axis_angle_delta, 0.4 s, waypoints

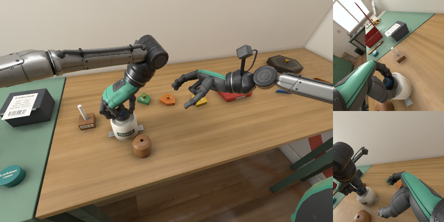R 475 -190 972, -2 82 -57, 100 1 -1, 78, tips 15 0 124, 24 93 126, 7 93 125, -10 40 66, -22 39 59. L 497 0 919, 0 -2 -100, -1 -100 2, 38, tips 17 -20 124, 24 -72 125, 7 -73 125, -11 -43 56, -22 -42 51. Base. Head -17 39. Camera 141 -25 1284, 65 -23 -73, -29 -96 4

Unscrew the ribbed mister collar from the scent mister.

right position: 0.0 0.0 0.0; thumb: 0.0 0.0 0.0; index: 0.0 -0.1 0.0; middle: -0.1 0.0 0.0; ring: 0.0 0.0 0.0; little: 0.0 -0.1 0.0
left position: -0.1 -0.2 -0.1; rotation: -0.01 0.00 -1.00 25.9; gripper: 4.7; thumb: -0.1 0.6 0.0; index: 0.0 -0.6 0.0; middle: 0.0 -0.5 0.0; ring: 0.0 0.0 0.1; little: 0.1 0.1 0.0
base: 0.0 0.0 0.0
